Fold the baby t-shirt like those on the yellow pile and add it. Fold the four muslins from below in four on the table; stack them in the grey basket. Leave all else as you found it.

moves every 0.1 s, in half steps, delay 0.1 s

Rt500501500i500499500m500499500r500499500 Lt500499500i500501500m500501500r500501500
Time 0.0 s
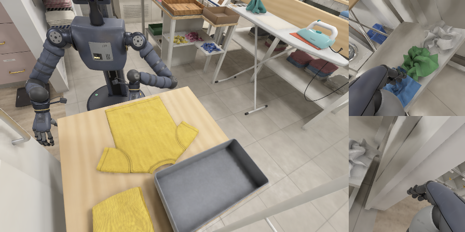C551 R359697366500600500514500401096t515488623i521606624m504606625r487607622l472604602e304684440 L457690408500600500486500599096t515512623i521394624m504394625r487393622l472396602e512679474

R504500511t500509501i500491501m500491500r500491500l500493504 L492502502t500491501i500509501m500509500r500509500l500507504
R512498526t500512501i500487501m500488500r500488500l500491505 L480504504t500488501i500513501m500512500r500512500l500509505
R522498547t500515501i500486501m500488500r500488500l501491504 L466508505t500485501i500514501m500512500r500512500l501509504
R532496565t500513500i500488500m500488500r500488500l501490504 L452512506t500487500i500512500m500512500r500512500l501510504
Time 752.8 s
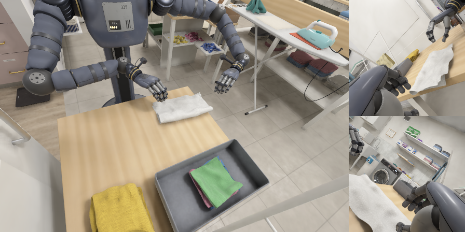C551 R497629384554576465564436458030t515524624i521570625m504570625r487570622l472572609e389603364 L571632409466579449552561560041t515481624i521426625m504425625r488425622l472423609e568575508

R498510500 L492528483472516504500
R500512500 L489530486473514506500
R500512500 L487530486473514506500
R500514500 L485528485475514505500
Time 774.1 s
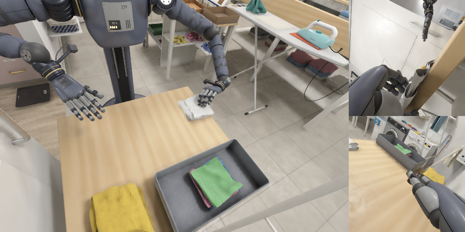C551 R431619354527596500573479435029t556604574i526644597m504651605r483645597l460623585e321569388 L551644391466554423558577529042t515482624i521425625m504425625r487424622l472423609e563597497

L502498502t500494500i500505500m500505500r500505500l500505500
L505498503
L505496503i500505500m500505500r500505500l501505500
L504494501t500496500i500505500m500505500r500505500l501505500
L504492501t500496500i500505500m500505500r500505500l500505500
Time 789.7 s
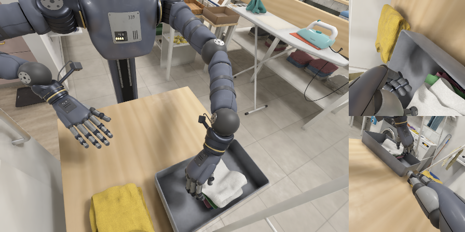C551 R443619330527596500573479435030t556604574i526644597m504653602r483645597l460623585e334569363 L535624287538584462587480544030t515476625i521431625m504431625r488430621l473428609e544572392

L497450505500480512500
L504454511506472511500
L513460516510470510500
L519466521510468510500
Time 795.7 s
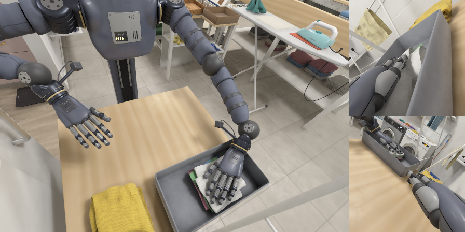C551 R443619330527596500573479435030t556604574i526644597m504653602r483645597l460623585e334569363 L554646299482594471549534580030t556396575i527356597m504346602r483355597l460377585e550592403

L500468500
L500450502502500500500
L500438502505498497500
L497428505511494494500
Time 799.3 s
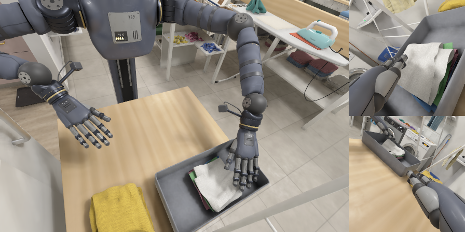C551 R443619330527596500573479435030t556604574i526644597m504653602r483645597l460623585e334569363 L566632312494599490508511599030t556396575i527356597m504346602r483355597l460377585e567556413

L498518500
L498518500
L500518500
L500516500
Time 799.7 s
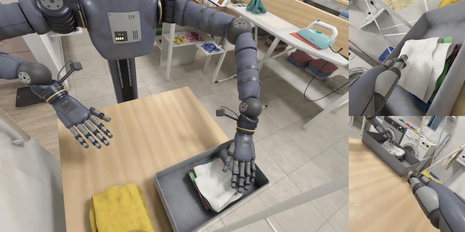C551 R443619330527596500573479435030t556604574i526644597m504653602r483645597l460623585e334569363 L565637311494599488508512599030t556396575i527356597m504346602r483355597l460377585e567559413

L500516500
L500518500
L500514500
hold
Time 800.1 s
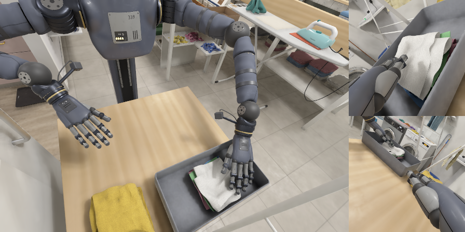C551 R443619330527596500573479435030t556604574i526644597m504653602r483645597l460623585e334569363 L566641311494599488508512599030t556396575i527356597m504346602r483355597l460377585e567562412

L500502500
hold
hold
hold
L500484502
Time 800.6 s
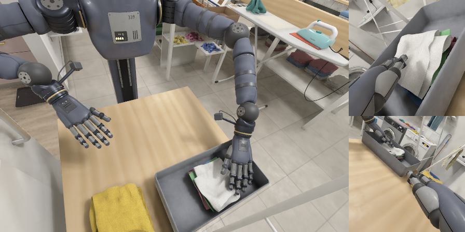C551 R443619330527596500573479435030t556604574i526644597m504653602r483645597l460623585e334569363 L566642311494599488508512599030t556396575i527356597m504346602r483355597l460377585e566563412

L500466502
L500446500500502500500
L496434503502506498500
L496426509501512496500
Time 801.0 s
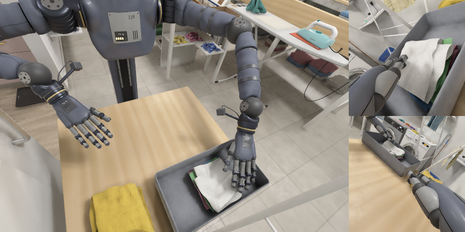C551 R443619330527596500573479435030t556604574i526644597m504653602r483645597l460623585e334569363 L565634311494599488509512599030t556396575i527356597m504346602r483355597l460377585e567559413

L491426516501516494500
L488436523502516491500
L486450529502516491500
L481462539505516493500
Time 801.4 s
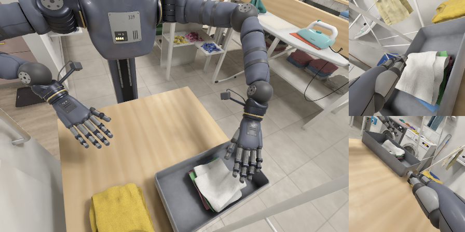C551 R443619330527596500573479435030t556604574i526644597m504653602r483645597l460623585e334569363 L564619315499599490520510597030t556396575i527356597m504346602r483355597l460377585e569549417

L478468550505514493500
L472474563505514493500
L469480570505514493500
L474488561505512495500
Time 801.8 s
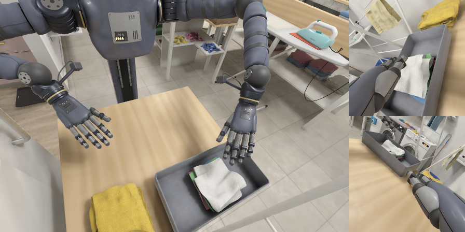C551 R443619330527596500573479435030t556604574i526644597m504653602r483645597l460623585e334569363 L558613327503600493532506595030t556396575i527356597m504346602r483355597l460377585e571540426

L480494543504508497500
L490500522502504500500
hold
hold
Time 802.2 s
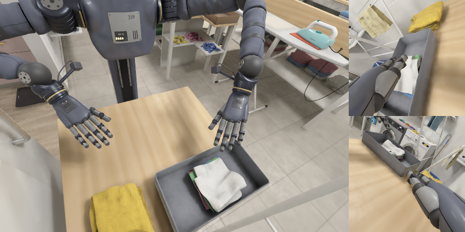C551 R443619330527596500573479435030t556604574i526644597m504653602r483645597l460623585e334569363 L555612335505600494536504593030t556396575i527356597m504346602r483355597l460377585e573535432

hold
Lt503501501i499502502
Lt518519511i498510510m500506506r500502503l500500501
Lt521547530i497518517m500517515r502510510l501502503
Lt499575543i496526520m500532520r503519516l505507509
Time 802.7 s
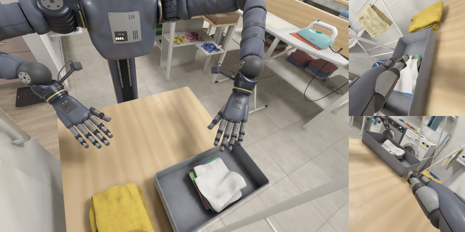C551 R443619330527596500573479435030t556604574i526644597m504653602r483645597l460623585e334569363 L555612335505600494536504593033t562401578i526360601m504348604r483356598l460377585e573535432

Lt456589539i496526517m500539516r504527518l509513513
Lt442570521i497520510m500528508r503519511l509515513
Lt460539504m500514502r502517508l506510508
Lt484518497r501511504l503506504
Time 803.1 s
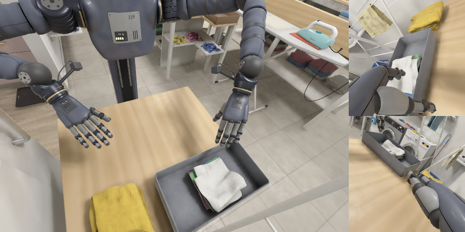C551 R443619330527596500573479435030t556604574i526644597m504653602r483645597l460623585e334569363 L555612335505600494536504593090t537495626i521392623m504390625r487382618l469390598e573535432

Lt491507498
Rt503499501i500498502
Rt519481511i498490510m500494506r500498502
Rt521453530i497479519m500483514r501489510l502497504
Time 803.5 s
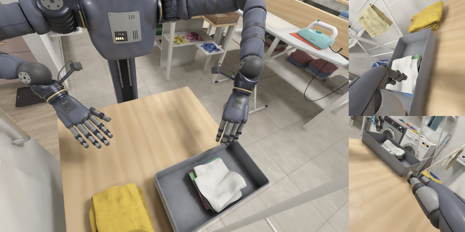C551 R443619330527596500573479435030t556603575i526643597m504653602r483645597l460623585e334569363 L555612335505600494536504593096t516512623i521398625m504393625r488393622l472396602e573535432

Rt499425543i496471521m500467519r503479517l505493508
Rt456411539i496473517m500465516r504474518l509487513
Rt442431521m500476509r503481511l509486512
Rt460462504m500486503r502483507
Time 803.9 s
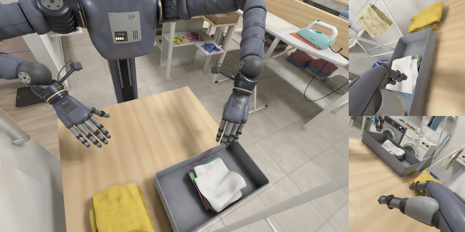C551 R443619330527596500573479435073t561529620i522613621m504621622r486624614l465616594e334569363 L555612335505600494536504593096t515512623i521398625m504393625r488393622l472396602e573535432

Rt484482496l503494504
Rt491492498
Rr500498501
hold
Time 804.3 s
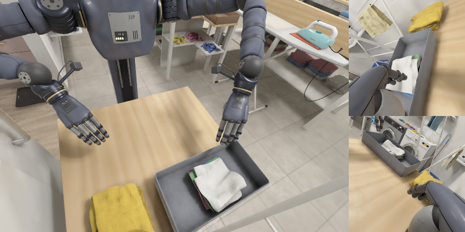C551 R443619330527596500573479435096t520489623i521606624m504607625r487608621l471605602e334569363 L555612335505600494536504593096t515512623i521398625m504393625r488393622l472396602e573535432

hold
hold
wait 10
B495500500
B484500500
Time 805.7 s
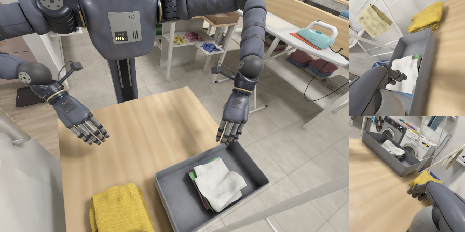C551 R443619330527596500573479435096t515488623i521606624m504607625r487607622l472605602e334569363 L555612335505600494536504593096t515512623i521398625m504393625r488393622l472396602e573535432

B469500500
B456500500
B446500499
B441500499
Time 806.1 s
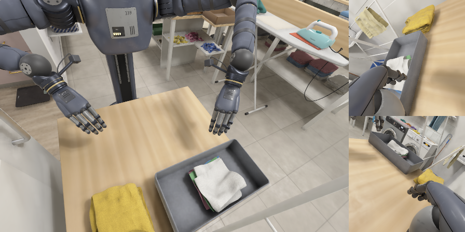C551 R437619343527596500573480435096t515488623i521606624m504607625r487607622l472605602e328569374 L549612348505600495536503593096t515512623i521398625m504393625r488393622l472396602e568535443

B440500500
B442500500
B449500500
B459500500
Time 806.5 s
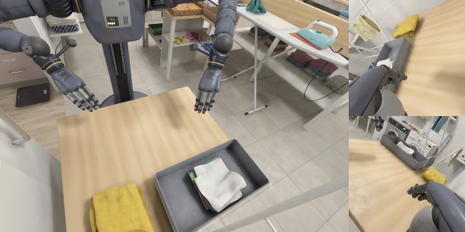C551 R425619366527596500573479435096t515488623i521606624m504607625r487607622l472605602e317569397 L537612371505600494536504593096t515512623i521398625m504393625r488393622l472396602e556535465

B472500500
B487500500
hold
hold
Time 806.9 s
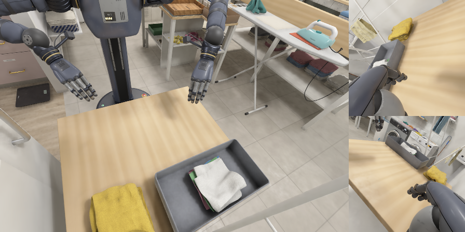C551 R420618375527596499573479435096t515488623i521606624m504607625r487607622l472605602e311569408 L532611380505600494536504593096t515512623i521398625m504393625r488393622l472396602e550535477

L502502498
hold
hold
hold
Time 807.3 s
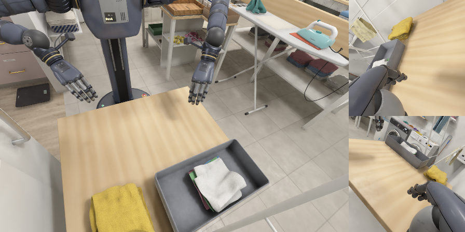C551 R421619374527596500573479435096t515488623i521606624m504607625r487607622l472605602e311569408 L533612379505600494536504593096t515512623i521398625m504393625r488393622l472396602e551535477

hold
hold
hold
hold
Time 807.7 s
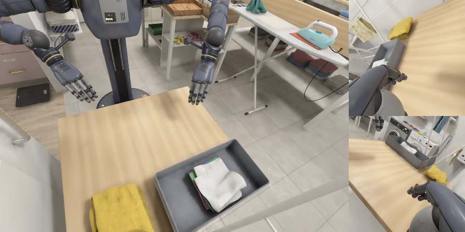C551 R421619374527596500573479435096t515488623i521606624m504607625r487607622l472605602e312569408 L533612379505600494536504593096t515512623i521398625m504393625r488393622l472396602e551535477

hold
hold
hold
hold
hold
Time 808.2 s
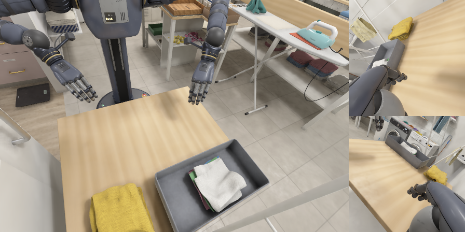C551 R421619374527596500573479435096t515488623i521606624m504607625r487607622l472605602e312569408 L533612379505600494536504593096t515512623i521398625m504393625r488393622l472396602e551535477

hold
hold
hold
hold
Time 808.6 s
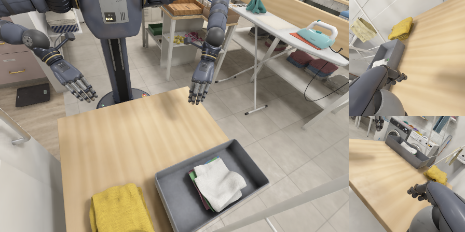C551 R421619374527596500573479435096t515488623i521606624m504607625r487607622l472605602e312569408 L533612379505600494536504593096t515512623i521398625m504393625r488393622l472396602e551535477

hold
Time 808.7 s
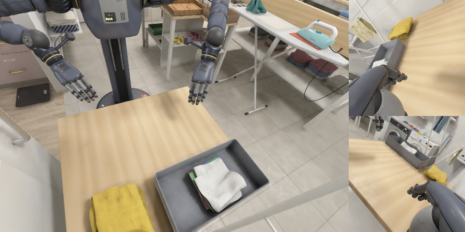C551 R421619374527596500573479435096t515488623i521606624m504607625r487607622l472605602e312569408 L533612379505600494536504593096t515512623i521398625m504393625r488393622l472396602e551535477

hold
hold
hold
hold
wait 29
done
